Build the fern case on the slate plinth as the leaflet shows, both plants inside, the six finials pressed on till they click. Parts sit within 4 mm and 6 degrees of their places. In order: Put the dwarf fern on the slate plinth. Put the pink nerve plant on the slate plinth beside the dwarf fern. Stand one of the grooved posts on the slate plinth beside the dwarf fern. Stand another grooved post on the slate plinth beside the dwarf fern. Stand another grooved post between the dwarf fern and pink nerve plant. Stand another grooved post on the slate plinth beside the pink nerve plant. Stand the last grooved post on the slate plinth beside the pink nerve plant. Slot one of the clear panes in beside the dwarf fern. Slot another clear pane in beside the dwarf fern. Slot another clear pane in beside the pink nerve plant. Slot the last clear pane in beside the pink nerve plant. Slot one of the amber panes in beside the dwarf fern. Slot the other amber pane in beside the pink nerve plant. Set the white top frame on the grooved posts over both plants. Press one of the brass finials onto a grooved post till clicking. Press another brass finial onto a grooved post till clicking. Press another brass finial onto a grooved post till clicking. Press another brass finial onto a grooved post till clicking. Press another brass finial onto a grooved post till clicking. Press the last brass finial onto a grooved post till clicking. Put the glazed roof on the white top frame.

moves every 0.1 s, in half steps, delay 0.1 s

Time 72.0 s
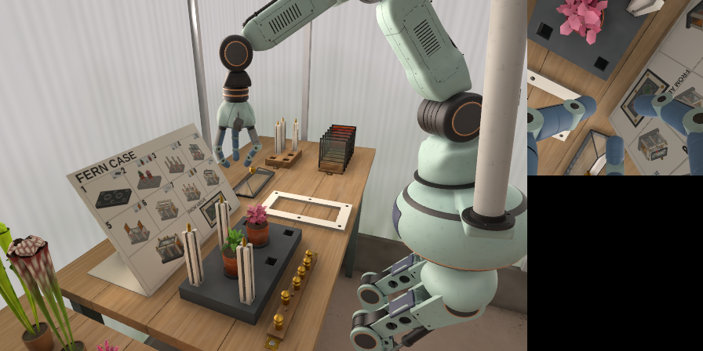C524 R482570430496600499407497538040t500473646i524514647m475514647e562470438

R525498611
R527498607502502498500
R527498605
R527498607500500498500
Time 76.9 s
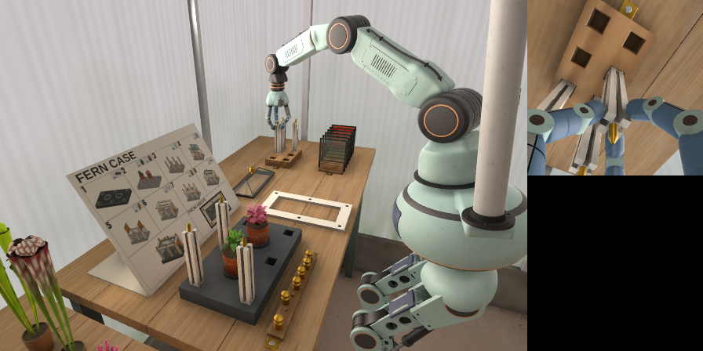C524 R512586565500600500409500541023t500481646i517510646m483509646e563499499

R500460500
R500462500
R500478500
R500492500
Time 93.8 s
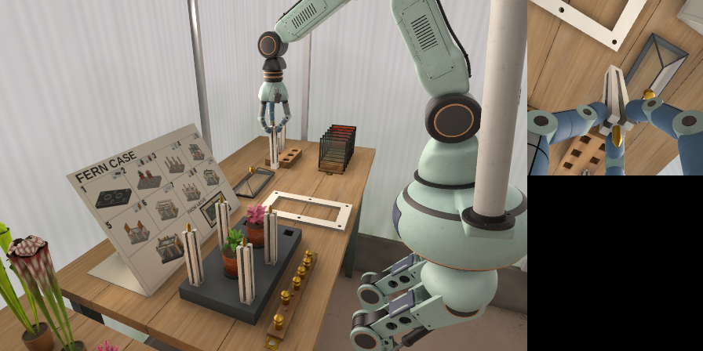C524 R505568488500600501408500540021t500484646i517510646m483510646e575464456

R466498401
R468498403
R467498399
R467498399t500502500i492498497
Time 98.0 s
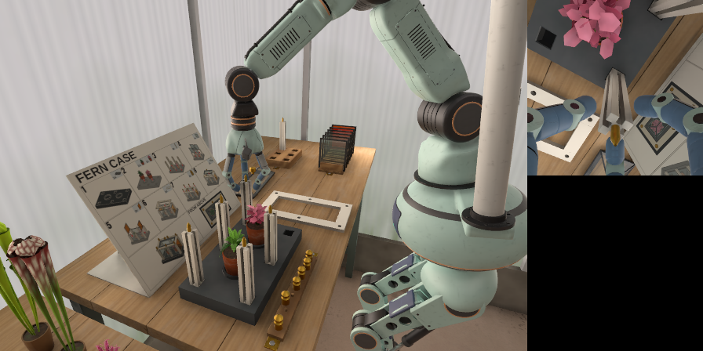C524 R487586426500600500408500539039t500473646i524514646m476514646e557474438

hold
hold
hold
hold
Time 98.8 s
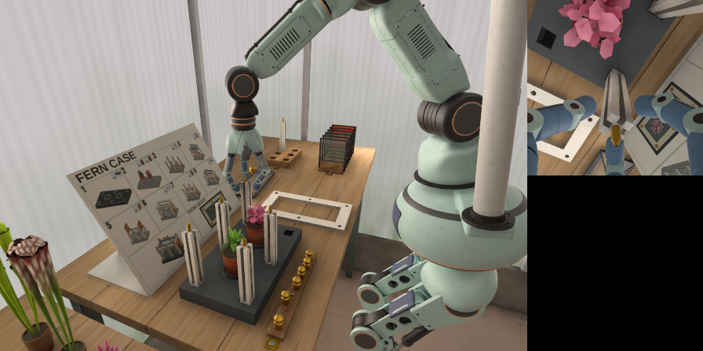C524 R487586426500600500408500539039t500473646i524514646m476514646e557474438

R500460502
R503436516
R507426537
R514446565
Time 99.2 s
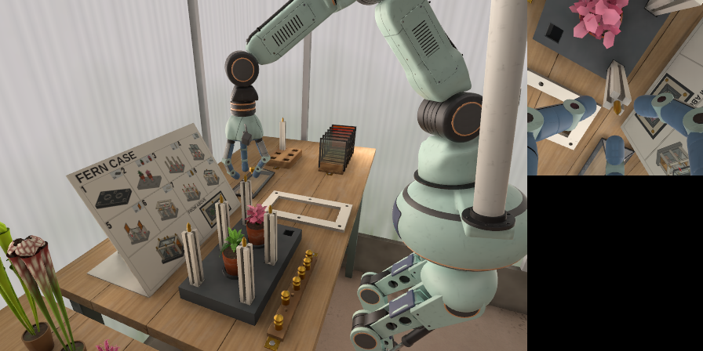C524 R487576429500600500408500539039t500473646i524514646m476514646e561471439

R520474592
R523492604
R525498605
R523498602502502498500
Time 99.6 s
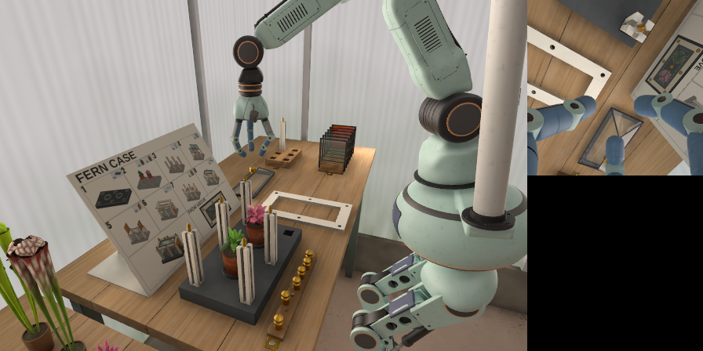C524 R491570449500600499408500539039t500473646i524514646m476514646e567467445

R523498604
R523498604
R525498607
R525498605
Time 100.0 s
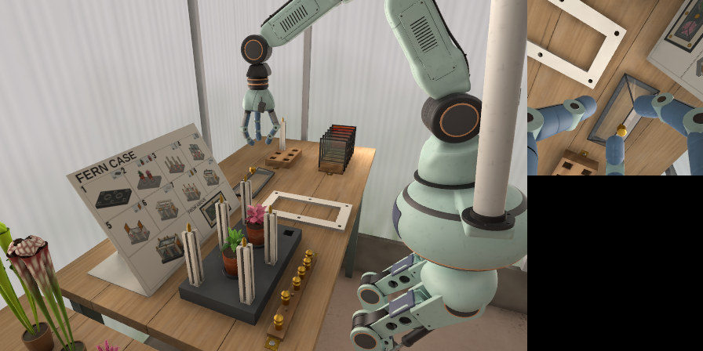C524 R496570472500600499408501540039t500473646i524514646m476514646e570466452

R523498604
R523498606
R523498604
R523498602
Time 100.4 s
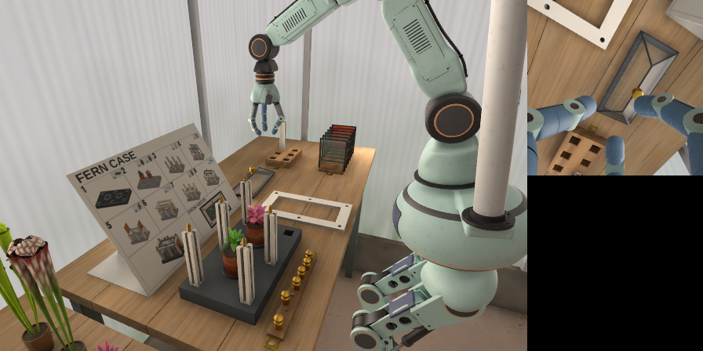C524 R500569495500600499408500540039t500473646i524514646m476514646e570468459

R523498604
R523498604
R523498600
R523498602
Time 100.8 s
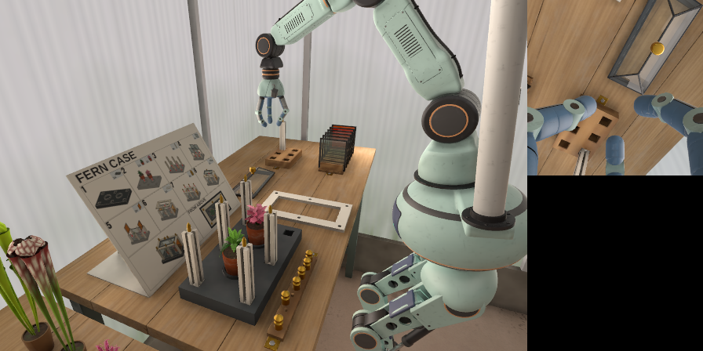C524 R505569518500600499408500540039t500473646i524514646m476514646e569471469

R525498607
R523498602
R523498604
R523498604500502500500
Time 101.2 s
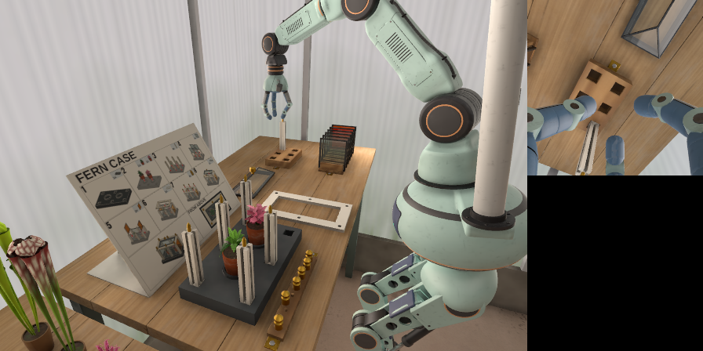C524 R510568541500600499408500540039t500473646i524514646m476514646e568478480

R523500606
R523500606
R523500600
R522514594
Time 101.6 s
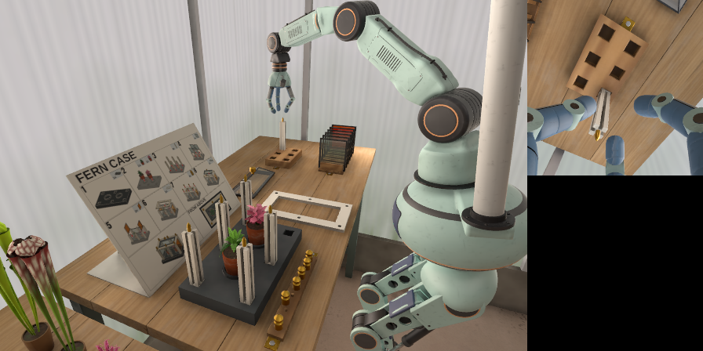C524 R515568564500600498409501540039t500473646i524514646m476514646e567490494

R519530584
R511540553
R504540522
R500524504
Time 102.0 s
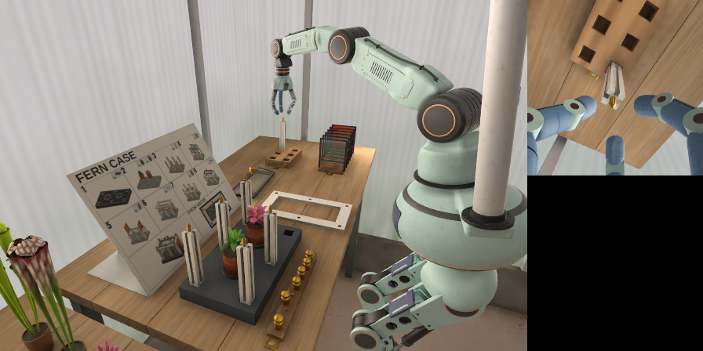C524 R518575579500600498409501540039t500473646i524514646m476514646e566507507

hold
hold
hold
R500510502502502500500
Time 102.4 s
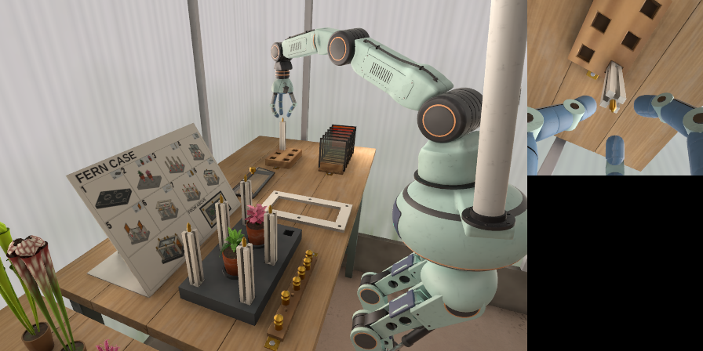C524 R518577579500600499409500540039t500473646i524514646m476514646e566508507

R502522502
R502532500
R502540500
R500536500
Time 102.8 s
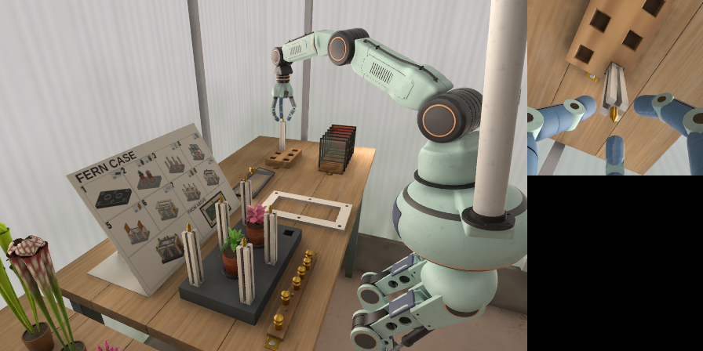C524 R518582579500600500409500541039t500473646i524514646m476514646e566508507

R500526500
R500514500
hold
hold
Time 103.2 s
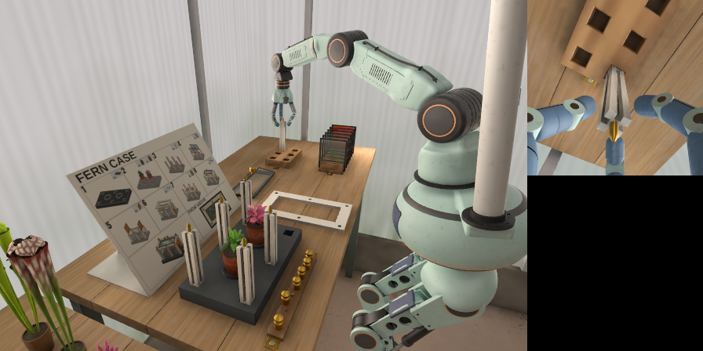C524 R518587579500600500409500541039t500473646i524514646m476514646e566509508

Rt500509500i492495500m509495500
Rt500503499i496498499m504498499
Rt500503500i497498500m503499500
Rt500504500i496498500m504498500
Rt500503501i497498501m503498501
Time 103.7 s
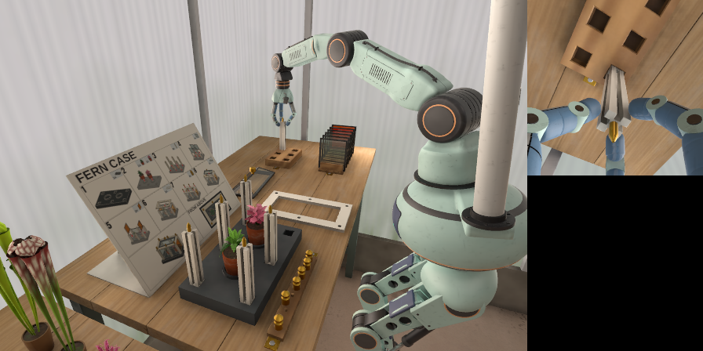C524 R518587579500600500409500541030t500477646i520511646m481511646e566509508

Rt500504500i496498500m503498500
Rt500501499i497499498m502499498
Rt500504498i494497497m506497497
R500492500i494497497
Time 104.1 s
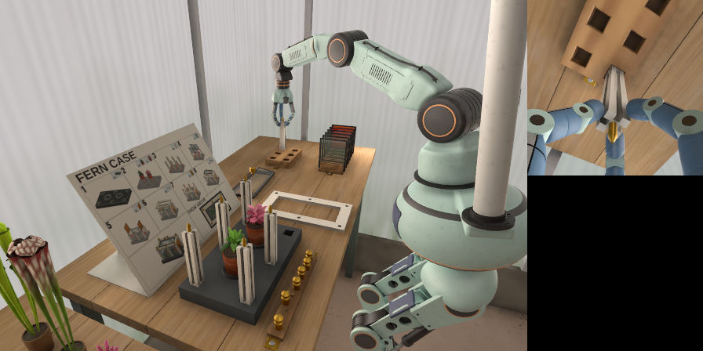C524 R518587579500600500409500541024t500480646i517510646m482510646e566509508

R500476500t500505498i493496497m507496497
R500462500
R500458500
R500468500
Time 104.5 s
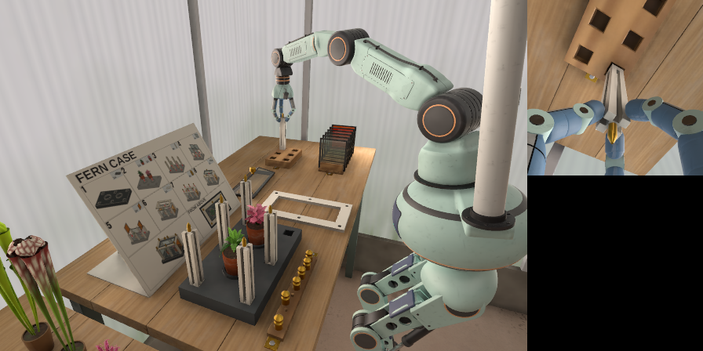C524 R518580579500600500409500541023t500481646i517509646m483510646e566508507

Ri494497498
hold
R500500500
hold
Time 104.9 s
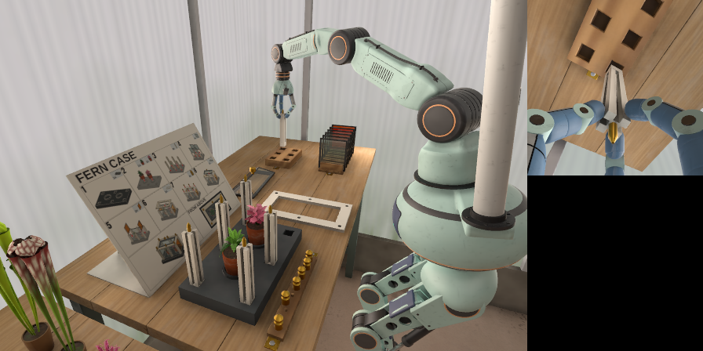C524 R518578579500600500409500541023t500481646i517509646m483510646e566507507

R500490498
R500474496
R498462476
R497458444t500504499i493498497
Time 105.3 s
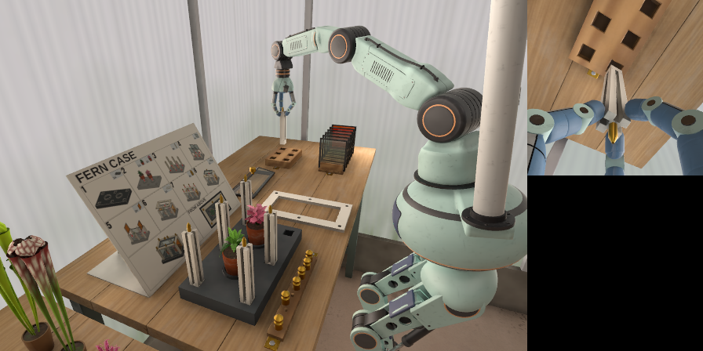C524 R518575578500600500409500541023t500481646i517509646m483510646e566506507

R495464415
R497482401
R495494395
R495498395
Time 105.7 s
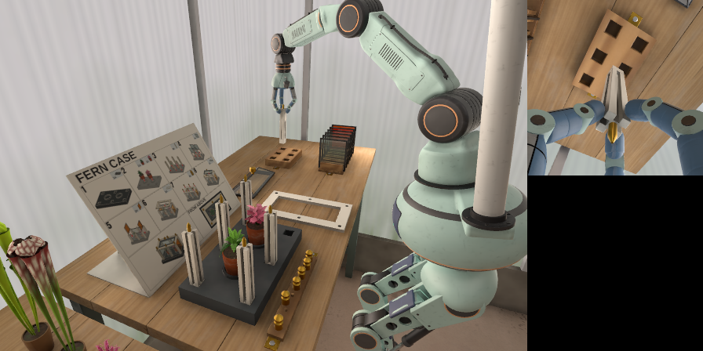C524 R518569560500600500409500541023t500481646i517509646m483509646e568488494

R495498395498498498500
R495498395
R495498395
R495498395
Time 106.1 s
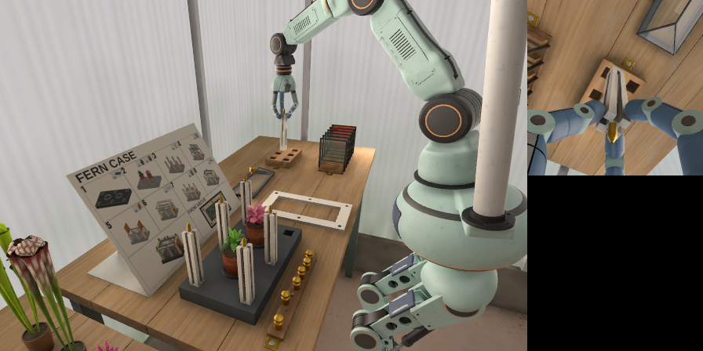C524 R517569537501600500409500541022t500481646i517509646m483509646e571475479

R495498395
R495496397
R495496395
R495498397
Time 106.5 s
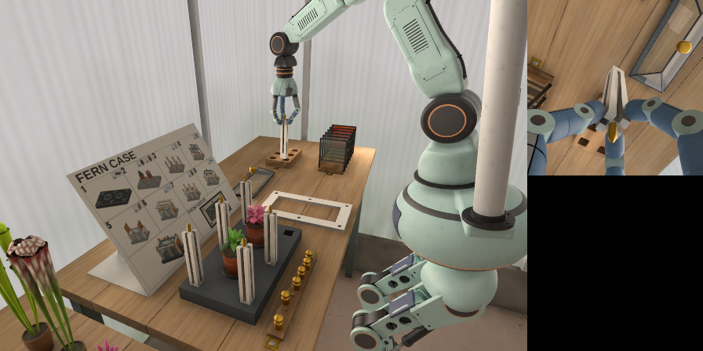C524 R516568513501600501409500541022t500481646i517509646m483509646e576467466

R493498395498498502500t500504498m507498498
R493498393
R495498395
R495498395
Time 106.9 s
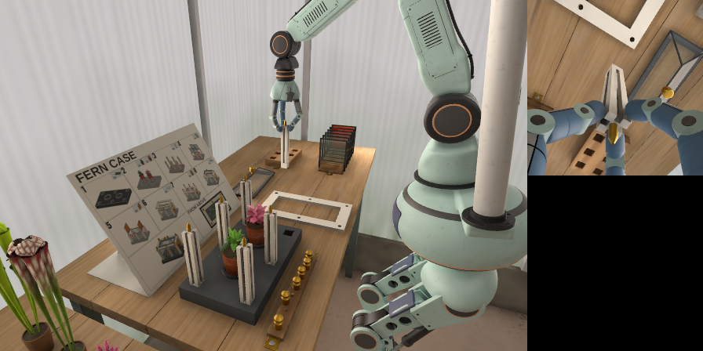C524 R516568487500600500408500540023t500482646i517509646m483510646e582461454

R495496395
R495498397
R495498395
R493498395
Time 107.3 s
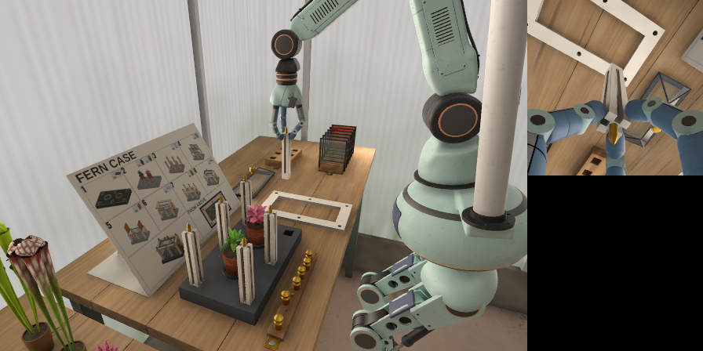C524 R515567467500600501408500540023t500482646i517509646m483510646e586459449

R493498395498498500500
R495498393
R495498395
R493498395
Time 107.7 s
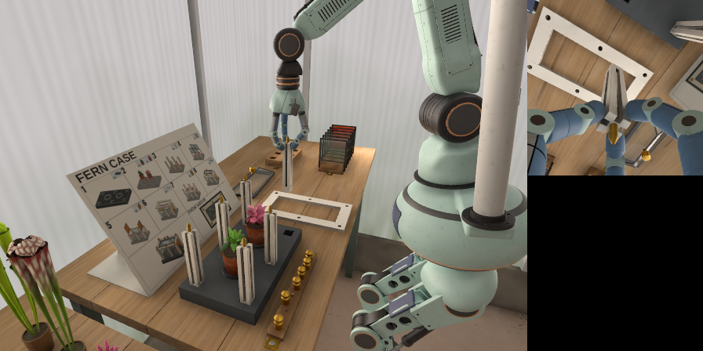C524 R514567444500600501408500539023t500482646i517509646m483510646e588457445

R493498395m507496497
R495502397
R495520413
R495546437
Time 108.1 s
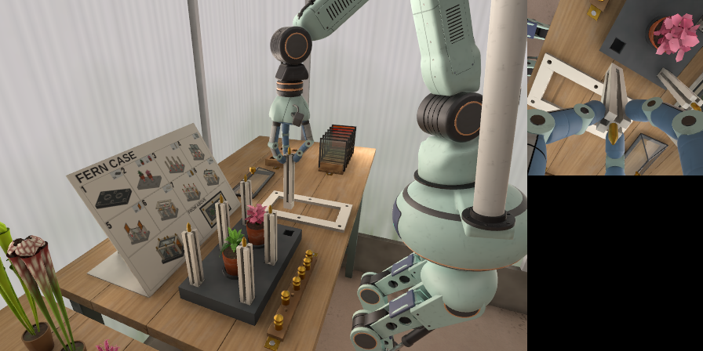C524 R514567421500600501408500539023t500482646i516509646m483510646e585458440

R497558462
R499550484
R500530498
R500514502
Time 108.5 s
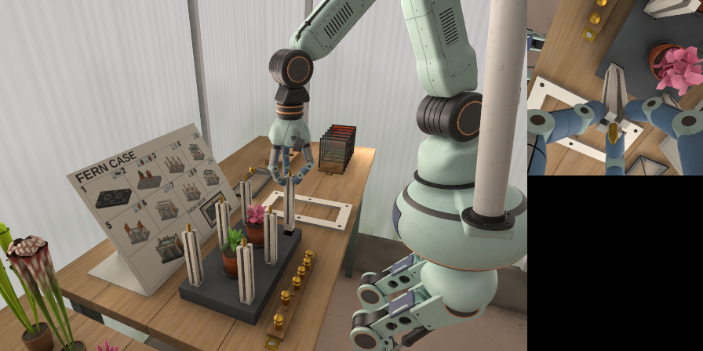C524 R514578414501600500408501539023t500482646i516509646m483510646e578461437

Rt500503499i493498497m508497496
hold
hold
R500502502498498500500
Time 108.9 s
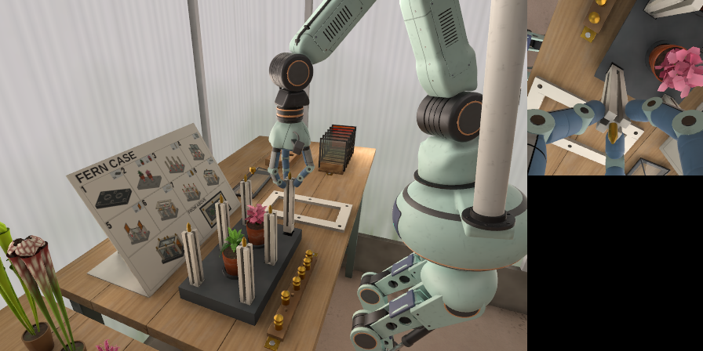C524 R513579414501600500408500539022t500481646i517509646m483510646e577461436

R498506504
R498508504500498500500
R500510500
R500514498502500500500
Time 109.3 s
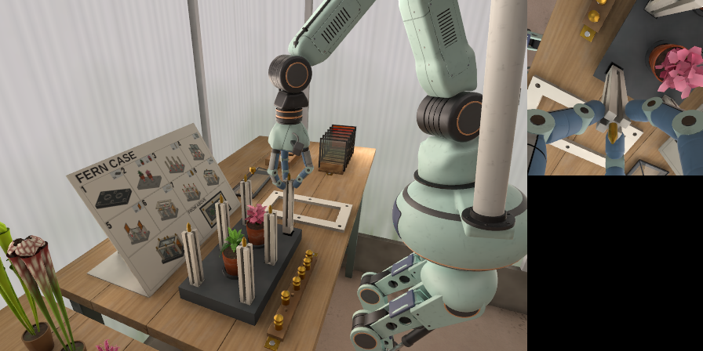C524 R513580415501600499407501538022t500481646i517509646m483510646e576462437

R500518498
R500522498502500500500m507497498
R502522498502500502500
R500514498
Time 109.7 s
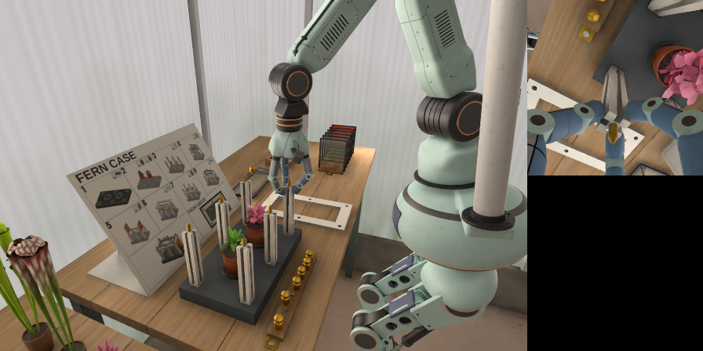C524 R513585415500600501408500538023t500481646i516509646m483510646e574463436

R500504498m508497497
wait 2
Rt500502499i495499498m506498497
Rt500501499i498500499m502499499
Rt500499500i501501500m499501500
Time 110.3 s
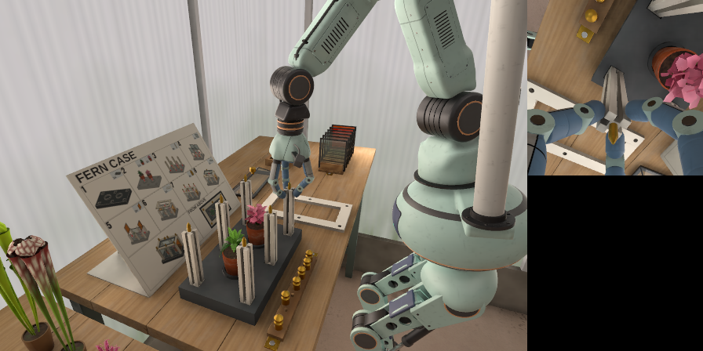C524 R513586414500600501407499538023t500481646i517510646m483510646e573463435

Rt500497500i503502500m497502500
Rt500495500i504502500m496502500
Rt500493500i506504500m494503500
Ri505503500
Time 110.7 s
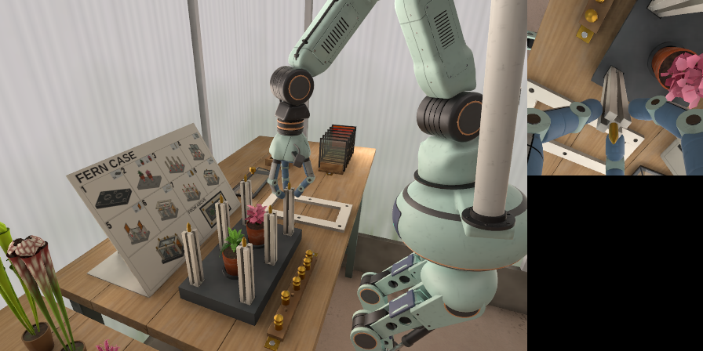C524 R513586414500600501407499538031t500477646i520512646m479512646e573463435

Rt500496501m497502500
hold
hold
R500482500
R502458504
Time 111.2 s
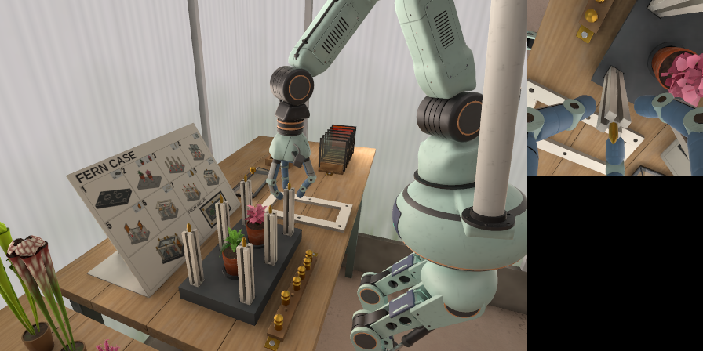C524 R513586414500600501407499538040t500472647i524514646m476514646e573463435

R509434517500506500500
R517426536500516500500t500505500i496498500m504498500
R529452563500526498500
R539484584500532498500t500506500i496498500m504498500
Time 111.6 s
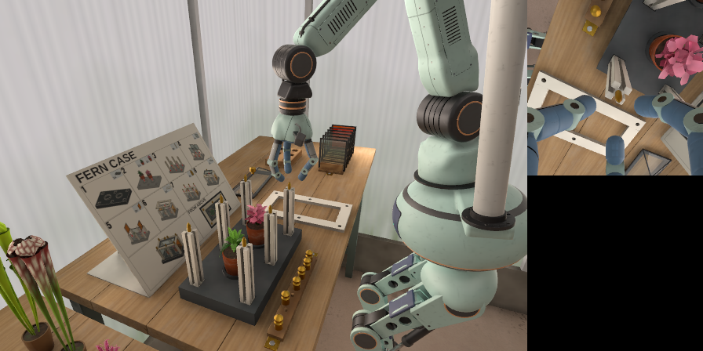C524 R515573418499600501410499543039t500473647i524514646m476514646e582459439

R542502590500536500500t500505500i496498500m504497500
R542504592500536500500i496498500m504498500
R544504592502536500500i499499500m501499500
R544506594502538498500t500505498i495497498m505497498
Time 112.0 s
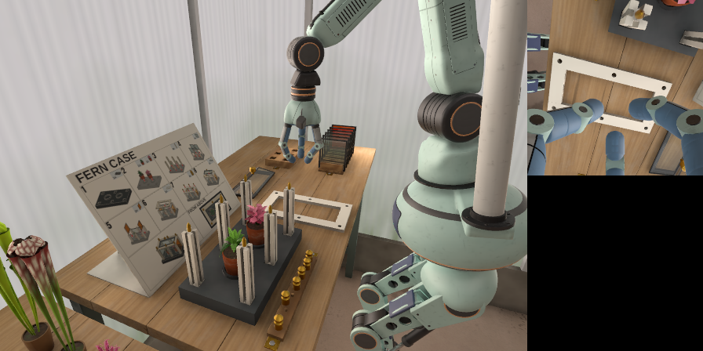C524 R524572437500600500424500565027t500480647i519511646m481511647e593456443

R544506592502538498500t500501500i500499500m501500500
R542504592502536500500t500503499i496498499m504498499
R542504592502536500500t500504499i495497498m505497498
R544506592500536498500t500498501i500500501m500500501
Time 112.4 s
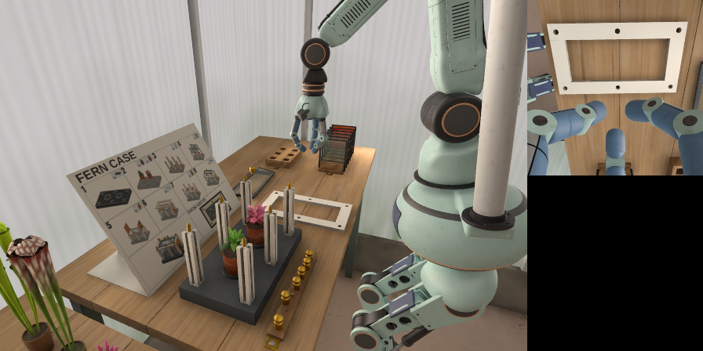C524 R533573458500600500445500584021t500483646i516509646m484510646e599455445

R542504592500538498500t500497501
R542504594502538500500
R544504594502536500500
R544506594502536498500
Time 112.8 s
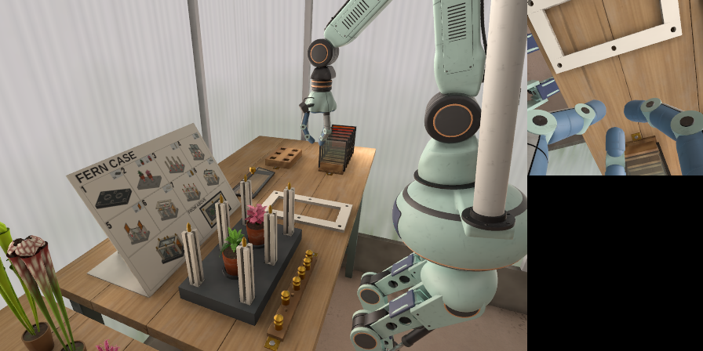C524 R542574478500600499471501596021t500481647i516509646m484509647e600454445

R542506594502536498500
R542504594502538498500
R544504596502538498500
R544506594502536500500
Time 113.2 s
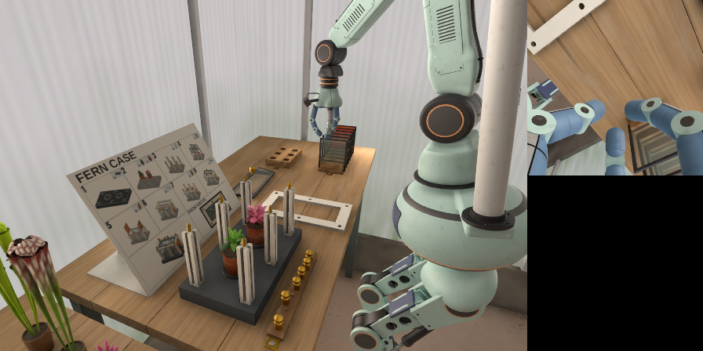C524 R551574498500600499498501600022t500481647i516509647m484509647e596456450

R542506594502536500500
R542508592502536498500
R541520588500536498500
R535534579500532498500
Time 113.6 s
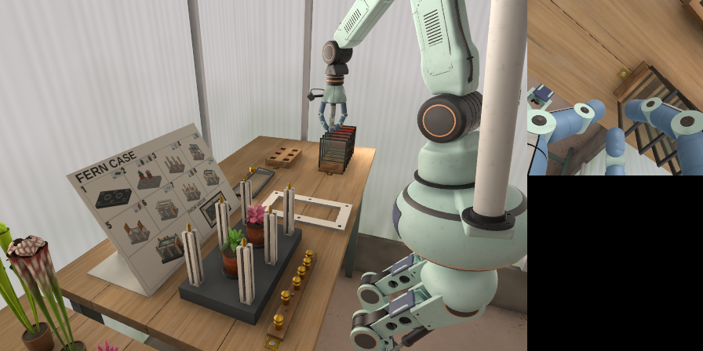C524 R560576519500600499526501597022t500481647i516509647m484509647e593458460

R522542550502518498500
R510544521502508500500
R502526504502502500500
R498508500
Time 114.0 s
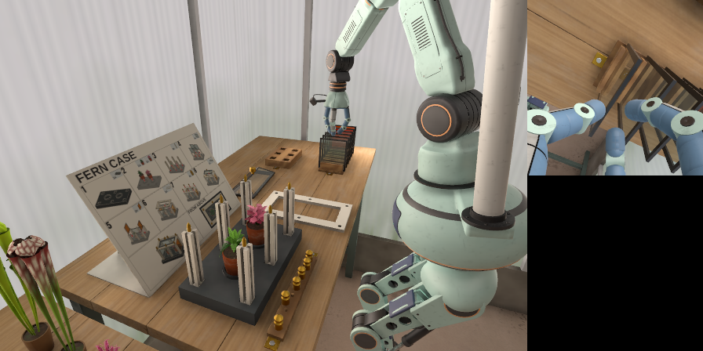C524 R566584530500600499541501591022t500481647i516509647m484509647e590463471

hold
hold
R500514500
R502528498
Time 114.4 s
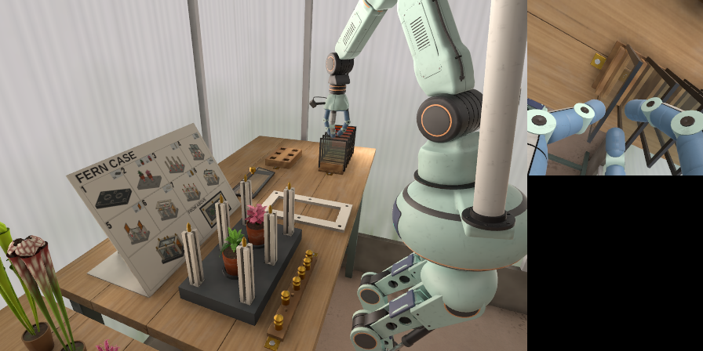C524 R565585530500600500541500591022t500481647i516509647m484509647e589463471

R500534498
R500530500
R500518500
hold
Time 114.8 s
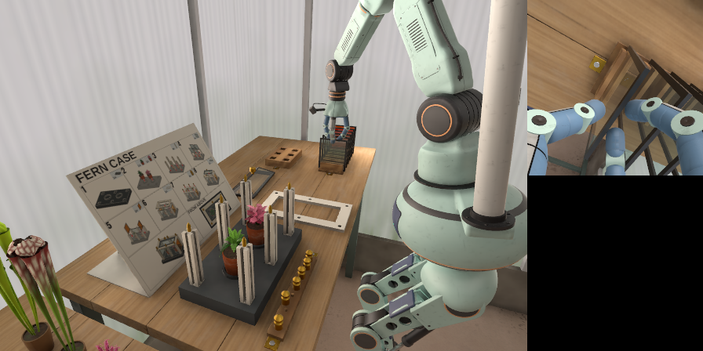C524 R566592530500600500541500591022t500481647i516509647m484509647e588465475

hold
R500500500t500505500i496497500m505497500
hold
Rt500505500i495497500
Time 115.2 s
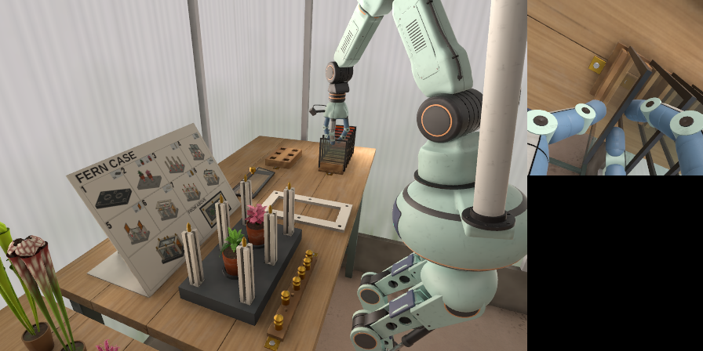C524 R566592530500600500541500591018t500483647i515508647m486508647e587466475

Rt500505500i495497500m505497500
Rt500505500i495498500m505497500
Rt500505500i495497500m505497500
Rt500500499i499500499m506496499
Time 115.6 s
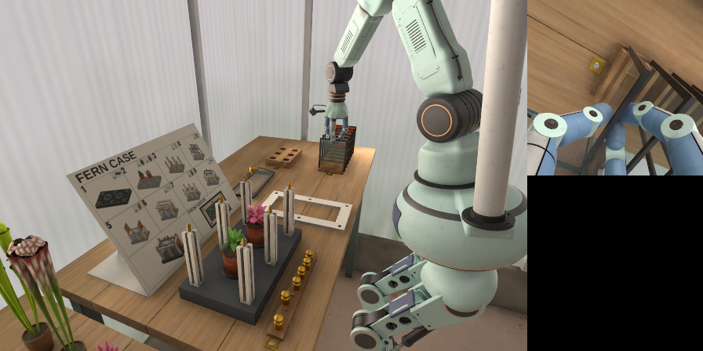C524 R566592530500600500541500591007t500488647i510506647m491506648e587466475

Rt500505497i494496496m506495496
Rt500514492i485490489m515490489
Rt500522488i477486483m522486482
R500498500t500523486i477485482m523485480
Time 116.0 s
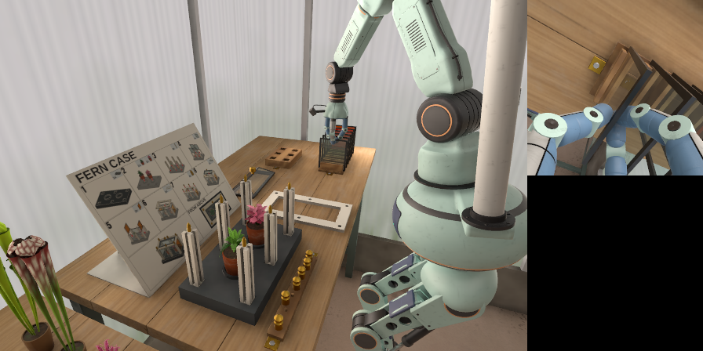C524 R566592530500600500541500591001t500489646i506505645m494504646e587466475

R500488500m522485481
R500476500t500521487i479485483
R500464500
R500454500m522484481
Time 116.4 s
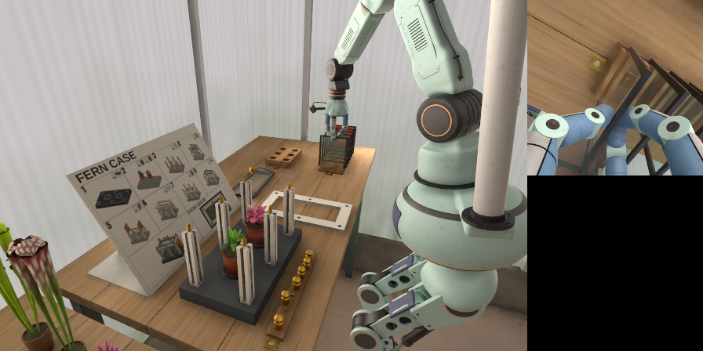C524 R566589530500600500541500591000t500490646i506505645m495504646e588465474

R500460500
R500470500
R500484500
R500494500
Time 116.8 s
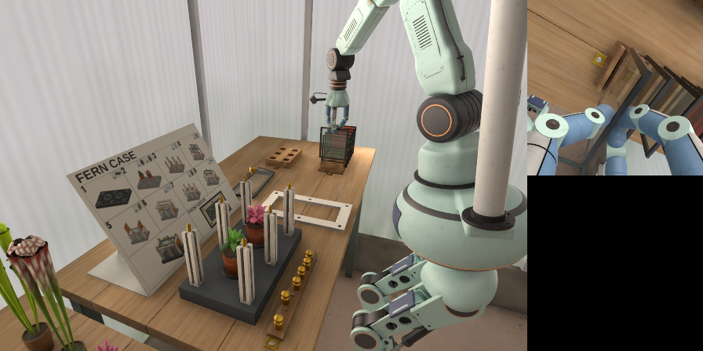C524 R566581530500600500541500591000t500490646i506504645m495504646e591462469

hold
Ri480484483m521484481
R500498500
R498480498500498500500
R493462491500496500500
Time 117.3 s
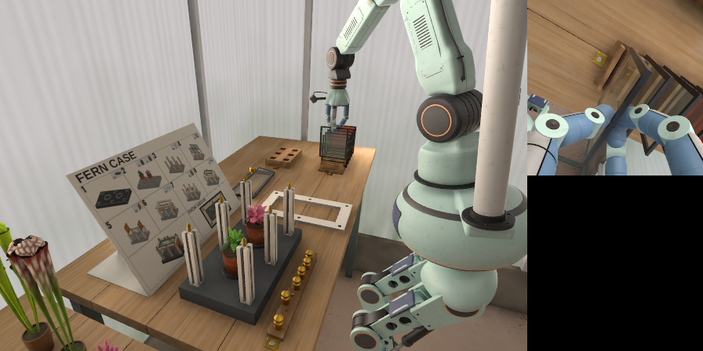C524 R565580530500600500541500591000t500490646i506504645m495504646e591462469

R477450466500490500500
R459450442500482500500i480484484m521483482
R446460425500478500500
R441472417500474500500
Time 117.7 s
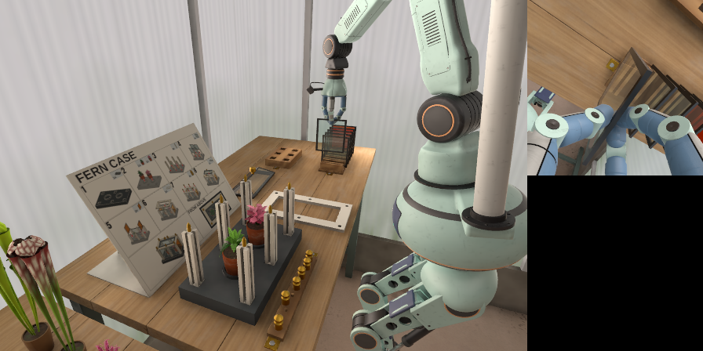C524 R559570521500600500531500595000t500490646i506504645m495504646e593458460

R437478412498472500500
R438478410498472500500
R438478410498472500500t500522486i481483484m520482481
R438478410498472500500
